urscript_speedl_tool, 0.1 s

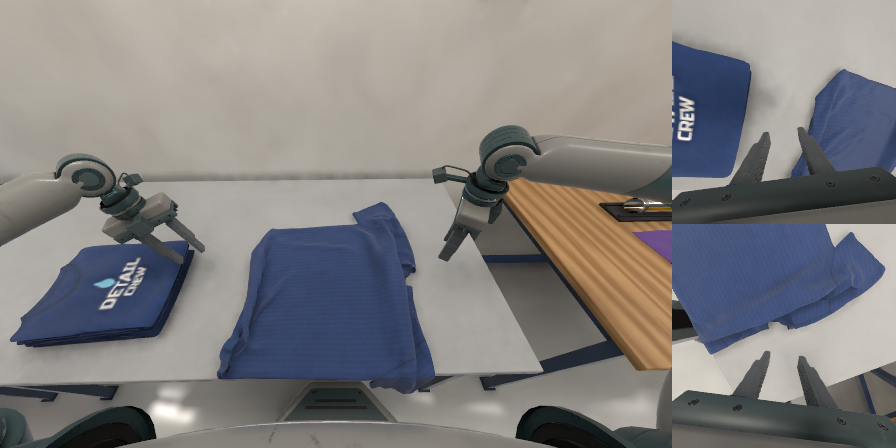R 280 455 331, 0 100 0, 50 0 86, 50. L -392 498 342, 27 96 -1, 86 -24 46, 50. Base. Head 0 48. Camera 1433, 0 75 67, 100 0 0

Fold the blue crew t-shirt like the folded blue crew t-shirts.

speedl(in_tool([0.000, 0.000, 0.000, 0.00, 0.00, 0.00]), a=5) # right
rq_move(154) # right
speedl(in_tool([0.011, 0.110, -0.005, 0.14, 0.03, 0.34]), a=5) # left
rq_move(154) # left
set_base([0.000, 0.000, 0.00])
set_head([0.00, 0.00])
